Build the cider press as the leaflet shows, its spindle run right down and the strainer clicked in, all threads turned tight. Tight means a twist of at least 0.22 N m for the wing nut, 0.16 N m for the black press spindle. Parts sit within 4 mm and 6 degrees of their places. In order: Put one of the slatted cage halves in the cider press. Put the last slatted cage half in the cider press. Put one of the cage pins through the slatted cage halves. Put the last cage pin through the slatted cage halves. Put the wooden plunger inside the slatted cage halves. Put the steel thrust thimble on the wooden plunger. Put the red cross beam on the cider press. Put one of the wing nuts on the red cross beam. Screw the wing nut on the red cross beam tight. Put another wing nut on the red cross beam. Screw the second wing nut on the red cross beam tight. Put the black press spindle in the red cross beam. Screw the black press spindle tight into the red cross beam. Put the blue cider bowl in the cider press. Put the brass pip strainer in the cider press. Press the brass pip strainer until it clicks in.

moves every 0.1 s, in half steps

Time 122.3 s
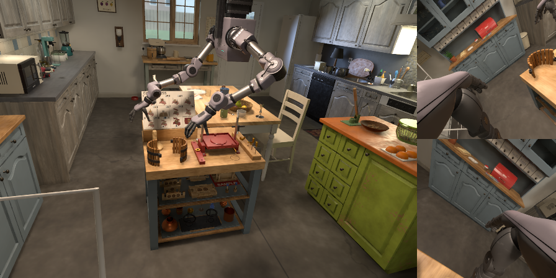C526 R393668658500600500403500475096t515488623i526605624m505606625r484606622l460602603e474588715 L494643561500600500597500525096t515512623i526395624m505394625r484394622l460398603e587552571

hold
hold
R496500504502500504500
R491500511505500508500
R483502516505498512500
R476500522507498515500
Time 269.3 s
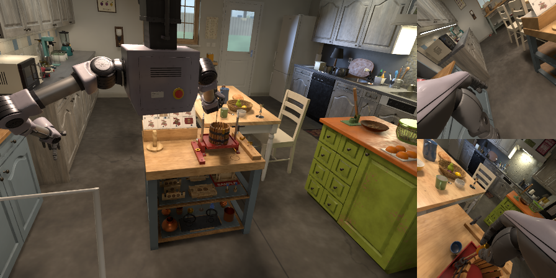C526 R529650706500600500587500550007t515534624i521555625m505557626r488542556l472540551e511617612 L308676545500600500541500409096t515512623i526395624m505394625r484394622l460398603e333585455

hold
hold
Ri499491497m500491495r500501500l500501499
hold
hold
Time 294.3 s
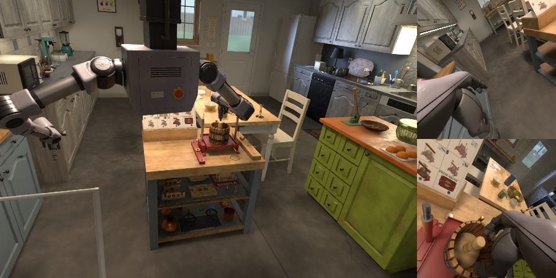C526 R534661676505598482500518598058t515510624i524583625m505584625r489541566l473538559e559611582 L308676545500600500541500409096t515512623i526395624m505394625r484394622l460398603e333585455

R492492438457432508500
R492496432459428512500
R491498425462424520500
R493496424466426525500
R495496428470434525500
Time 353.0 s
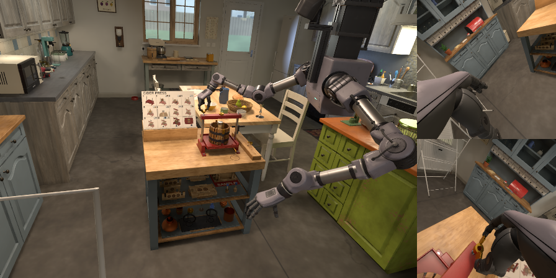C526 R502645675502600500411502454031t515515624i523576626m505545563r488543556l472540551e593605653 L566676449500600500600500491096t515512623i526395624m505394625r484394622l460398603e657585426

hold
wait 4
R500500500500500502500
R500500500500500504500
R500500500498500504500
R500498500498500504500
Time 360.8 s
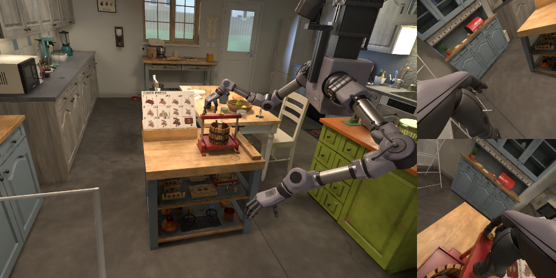C526 R512650674498600499404498472037t515509625i523578625m505544574r489540566l473537560e610620656 L566676449500600500600500491096t515512623i526395624m505394625r484394622l460398603e657585426

R452502502
R460500526i500505501
R476498540i500505500
R496498549
R516500547
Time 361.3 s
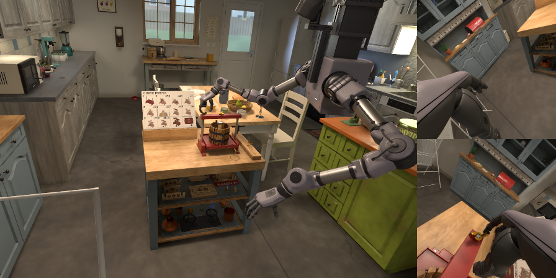C526 R506650682498600498404498471040t515510625i524586626m505544574r489540566l473537560e601613656 L566676449500600500600500491096t515512623i526395624m505394625r484394622l460398603e657585426

R535500535
R545500514
R549502491i500497500
R539504470i500495500
R522502456
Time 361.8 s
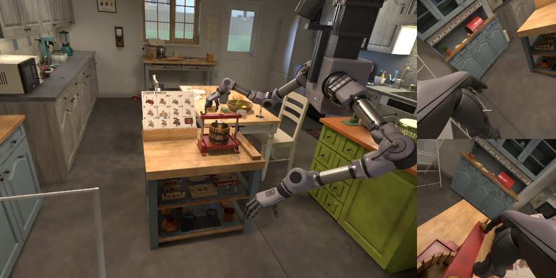C526 R516650682498600499404498472040t515509625i524585626m505544574r489540566l473537560e612618661 L566676449500600500600500491096t515512623i526395624m505394625r484394622l460398603e657585426

R502502452i500495500
R478502456
R461500467500498500500
R453502488
R453502510i500503500
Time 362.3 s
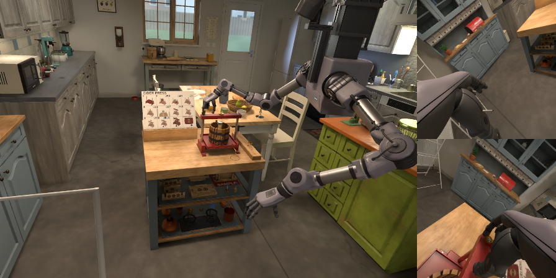C526 R509651675498600499404498471037t515509625i523579626m505544574r489540566l473537560e607619654 L566676449500600500600500491096t515512623i526395624m505394625r484394622l460398603e657585426

R463500532i500504500
R480498542i500505500
R502498548i500505500
R524500544
R541502530
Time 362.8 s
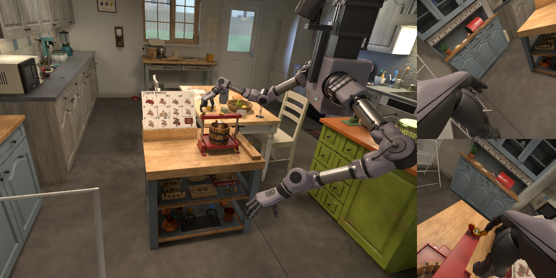C526 R508651685498600499404498471041t515510625i524588625m505544574r489540566l473537560e602613658 L566676449500600500600500491096t515512623i526395624m505394625r484394622l460398603e657585426

R547502508i500497500
R545502484
R535502467i500494500
R516502456
R496502452i500495500
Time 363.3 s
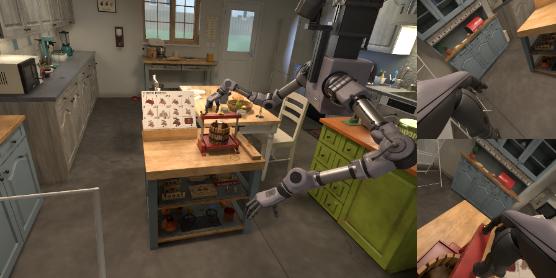C526 R516651679498600499404498471039t515509625i524582625m505544574r489540566l473537560e613620660 L566676449500600500600500491096t515512623i526395624m505394625r484394622l460398603e657585426

R474502458
R459500474
R451502494i500502500
R455502516i500504500
R467500535i501505500
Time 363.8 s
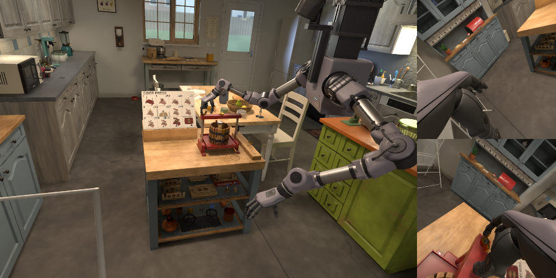C526 R506651676498600499404498471037t515510625i523580625m505544574r489540566l473537560e603617654 L566676449500600500600500491096t515512623i526395624m505394625r484394622l460398603e657585426

R486498547i501505500
R509498549i500504500
R528500540
R544502522
R548502502
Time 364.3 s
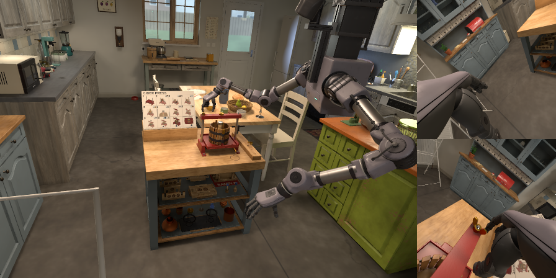C526 R512651685498600499404497471042t515509625i524588625m505544574r489540566l473537560e606614660 L566676449500600500600500491096t515512623i526395624m505394625r484394622l460398603e657585426

R544502480i500496501
R529502463i499494501
R510502453
R488502453i500496500
R468502463
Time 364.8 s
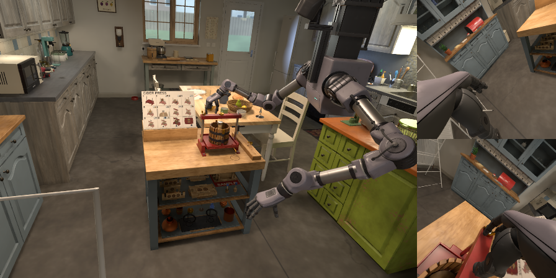C526 R515651676498600499404497471038t515509625i523580626m505544574r489540566l473537560e613621658 L566676449500600500600500491096t515512623i526395624m505394625r484394622l460398603e657585426

R458502478
R460502498
R467500511i500504500
R478500518
R487498515i501505499
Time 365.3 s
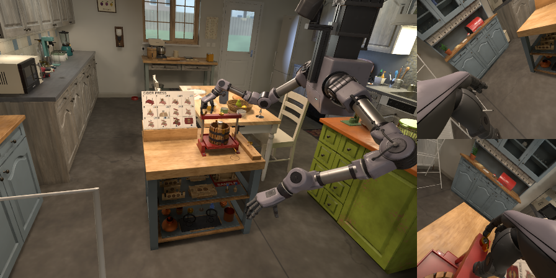C526 R507652676498600498405498470037t515510625i523579626m505544574r489540566l473537560e603616654 L566676449500600500600500491096t515512623i526395624m505394625r484394622l460398603e657585426

R493498513i501507499
hold
Ri501508500
R495496509i501509500
Rt500502500i500499501
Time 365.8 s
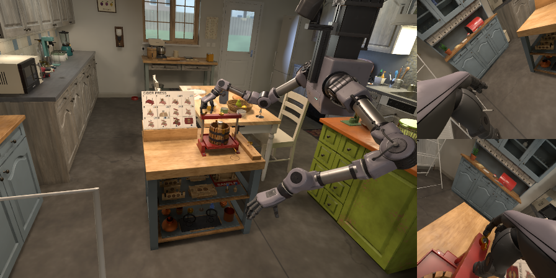C526 R507652676498600498405498470037t515510625i523580625m505544574r489540566l473537560e602615654 L566676448500600500600500491096t515512623i526395624m505394625r484394622l460398603e657585426

R491496507t500505500i499494501
R488496505t500509500i499491501
R488496505t500511500i500495500
R491498507t500510500i500495500
R491498507t500502500i499493499m500500499
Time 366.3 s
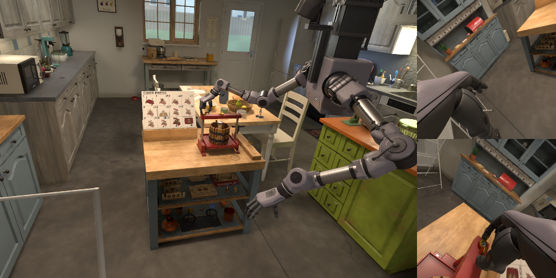C526 R505652675498600498405498470020t515522625i522569626m505544574r489540566l473537560e601614653 L566676448500600500600500491096t515512623i526395624m505394625r484394622l460398603e657585426

R491496507t500507498i499489497m500500497r500500498l500500498
R491496509t501514496i498482495r500500497
R491496509502506500500t501513497i499486496m500500497r500500497l500500497
R491496509502512500500t501514497i499487496m500500497r500500497
R491494509502522502500t501513498i499490497m500500497r500500497l500500498
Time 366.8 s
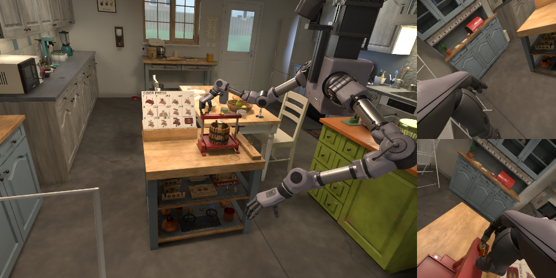C526 R503652675499600498403498475019t514519624i522562624m505544569r489540562l473537556e599614652 L566676448500600500600500491096t515512623i526395624m505394625r484394622l460398603e657585426

R493494511502536502500t502511498i500494498m500500497r500500497l500500498
R495494511502548500500t502509499i500497500m500500497r500500497l500500498
R495494513502556500500t503507499i500499500m500500497r500501497l500500498
R497496512502558500500t503506499i500500501r500501499l500501498
R497496514502558500500t503506500i500501500m500501500r500501501l500501499
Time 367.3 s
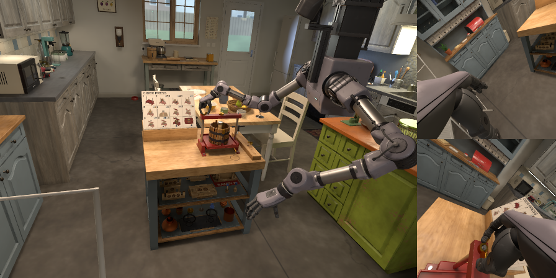C526 R503652674498600499401498516019t514518624i522560625m505544565r488541558l473538553e602620645 L566676448500600500600500491096t515512623i526395624m505394625r484394622l460398603e657585426

R499496516502556500500t502505500i500502500m500500502l500501501
R503498516504552500500t500504500i501508501m500500503r500500503l500500502
R506498520504546500500i501513502m500500506r500499506l500499505
R504498522504540500500i501515502m500500506l500499505
R504498524502536498500i501516503m500500505r500499504
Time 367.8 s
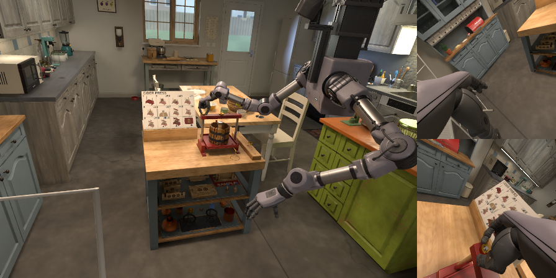C526 R502651672497600500415498552013t515524624i522559623m505544572r489540565l473537558e600621636 L566676448500600500600500491096t515512623i526395624m505394625r484394622l460398603e657585426

R506498524502530498500i502518503r500500502l500500502
R506498526504526498500i502520503
R507498528504518498500i502522503
Ri502523503
Ri502524503
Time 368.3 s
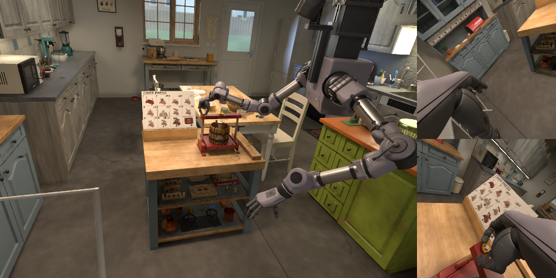C526 R502651672498600500422498562014t515524624i522561624m505544574r489540566l473538560e599621634 L566676448500600500600500491096t515512623i526395624m505394625r484394622l460398603e657585426

Ri502526503
Ri502527502
Ri503529502
R505498530502504500500i503530502
R505498530502498500500i503531502
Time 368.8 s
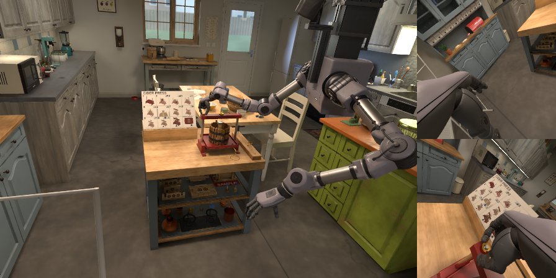C526 R503651672497600499421498562014t515524624i522563624m505544574r489540566l473538560e599621634 L566676448500600500600500491096t515512623i526395624m505394625r484394622l460398603e657585426

R505498530504488500500i503532502
R503498530504474500500i503533501
R503494530504466498500i503534501
R501482528502464498500i503534500
R502466526504468500500
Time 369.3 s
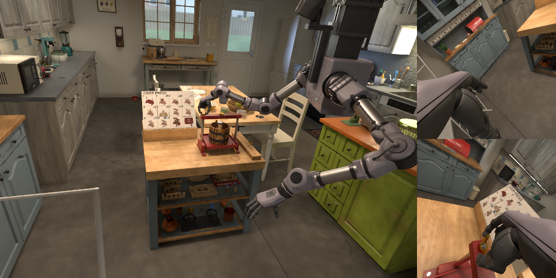C526 R504650674498600500407498537028t517522624i524587627m505544574r489540566l473538560e601621639 L566676448500600500600500491096t515512623i526395624m505394625r484394622l460398603e657585426

R510444521504478502500
R529442511506484501500i499486501
R558456503510480503500i498475501
R582474500516474503500i498477500
R599494501520470500500i499488499
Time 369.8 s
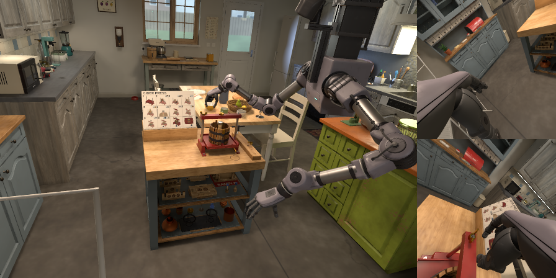C526 R517638677495599510402493516019t515524624i523572626m505544574r489540566l473538560e611625647 L566676449500600500600500491096t515512623i526395624m505394625r484394622l460398603e657585426

R604506500524466498500
R602512501524466496500
R564510500514478497500
R522504500504492498500
hold
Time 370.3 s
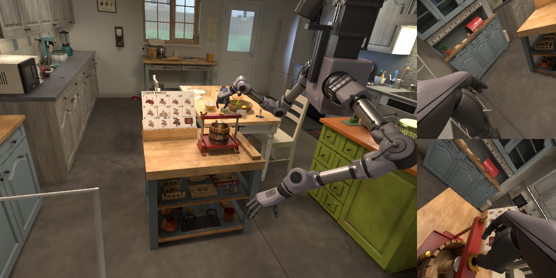C526 R533640677494597522400494497018t515524624i522569626m505544574r489540566l473538560e631631656 L566676449500600500600500491096t515512623i526395624m505394625r484394622l460398603e657585426

hold
hold
R546508502514486495500
R587514502523472492500
R577514503519476492500
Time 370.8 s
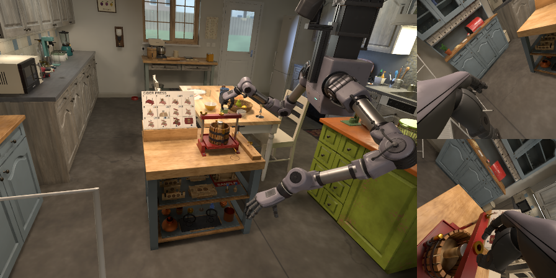C526 R545642678494595532401499484018t515524624i522569626m505544574r489540566l473538560e641631661 L566676449500600500600500491096t515512623i526395624m505394625r484394622l460398603e657585426

R538506502510488495500
R506500499502496498500
hold
hold
R500500500
B499499500
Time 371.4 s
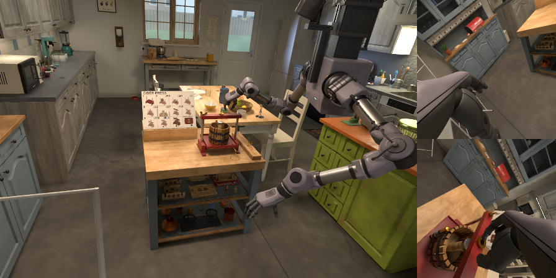C526 R547642678495594533402501481018t515524624i522569626m505544574r489540566l473538560e646630664 L566676449500600500600500491096t515512623i526395624m505394625r484394622l460398603e657585426

B494493500
B484483500
B473472500
B465463500
B462461501
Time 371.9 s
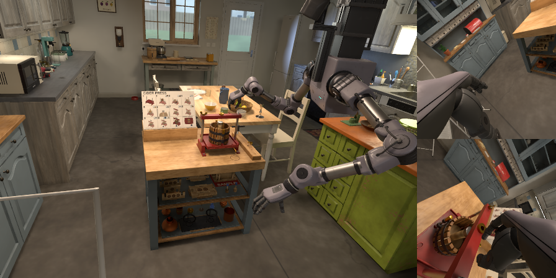C526 R558642687495594533402501481018t515524624i522569626m505544574r489540566l473538560e656630673 L577676458500600500600500491096t515512623i526395624m505394625r484394622l460398603e667585435

B464463501
B473471500
B484482500
hold
hold
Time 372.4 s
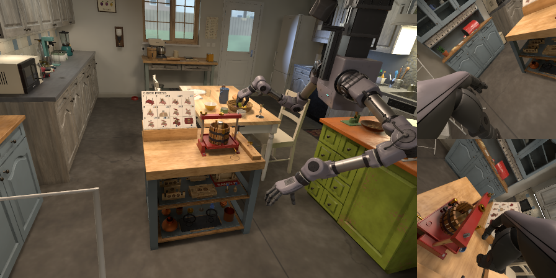C526 R571642699495594533402501481018t515524624i522569626m505544574r489540566l473538560e670630686 L591677471500600500600500491096t515512623i526395624m505394625r484394622l460398603e682585447

hold
hold
hold
hold
R508506499502498500500t500499500i500499500
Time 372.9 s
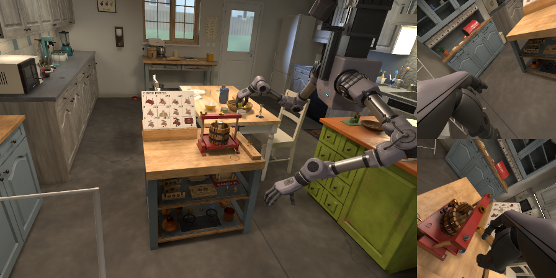C526 R570642698495594533402501481018t515524624i522569626m505544574r489540566l473538560e669630685 L590676469500600500600500491096t515512623i526395624m505394625r484394622l460398603e681585447

R518516502504496498500
R538536502506490495500t500504500i499495499r500500499l500500499
R553554503505486493500t500500501i500499500r500499500l500500499
R565572504503486492500t500500501i500499500r500500501l500500501
R562586502499488492500t501507499i500493499m500500499r500500499l500500499
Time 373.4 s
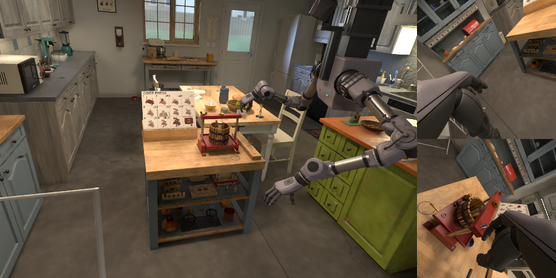C526 R581653699496593537404507473016t515524625i522567625m505544574r489540566l473537559e684627690 L590676470500600500600500491096t515512623i526395624m505394625r484394622l460398603e681585447

R554594499491492495500t500502499i500499500m500499500r500501500l500500501
R546600498486496495500i500502501
R540604496480504498500i500504501m500500501r500500501l500500501
R536606497474510500500
R536606497472516503500
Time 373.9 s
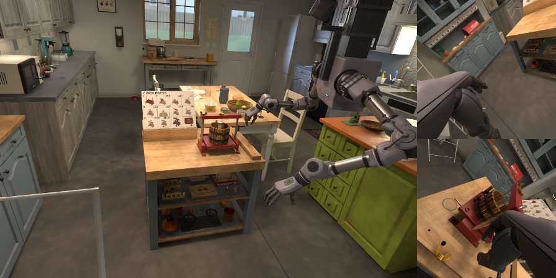C526 R593680698499597523404505471013t515527624i522566626m505544574r489540566l473537560e697626688 L590676469500600500600500491096t515512623i526395624m505394625r484394622l460398603e681585447

R534600497472518503500
R532594495474520504500
R530584497478520504500
R522560498484516503500
R514542499488512503500
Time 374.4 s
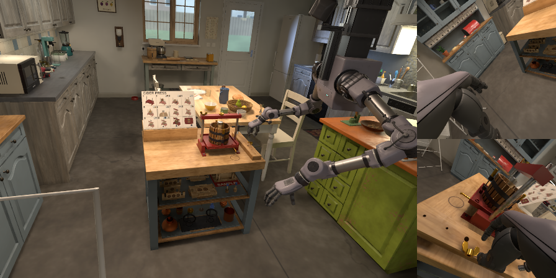C526 R601703697497600502401498488014t515527624i522567626m505544574r489540566l473537560e701629682 L590676470500600500600500491096t515512623i526395624m505394625r484394622l460398603e681585447

R508522499494508503500
R504512500498504500500
R502504500498502500500
hold
R500500500
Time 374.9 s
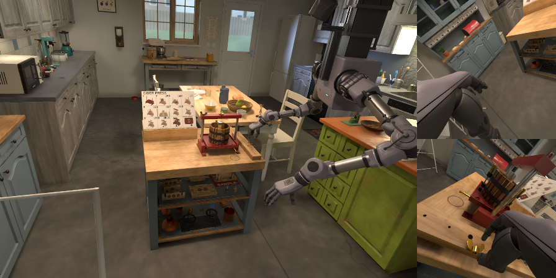C526 R602706696496600499400496492014t515527624i522567626m505544574r489540566l473537560e701629681 L590676470500600500600500491096t515512623i526395624m505394625r484394622l460398603e681585447

hold
hold
R500500500
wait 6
R498504498
R498510498
